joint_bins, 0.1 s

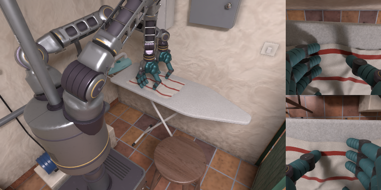R joints -9 55 -3 102 -34 30 -52, 660 -68 909, 0 2 -100, 1 100 2, 67, tips 0 -49 231, 37 47 234, 0 47 235, -37 47 235. L joints -9 79 15 52 -40 61 126, 846 -75 908, 0 1 -100, 0 -100 -1, 68, tips 0 49 231, 37 -47 234, 0 -47 235, -37 -47 235. Torso joints 232. Camera -275 -721 1747, 61 47 -64, 58 -81 -5

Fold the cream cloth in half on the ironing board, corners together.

128 128 128 128 128 128 128 87 128 127 128 128 128 128 128 128 128 128 128 128 128 128 128 128 128 128 128 87 128 128 128 128 128 128 128 128 128 128 128 128 128
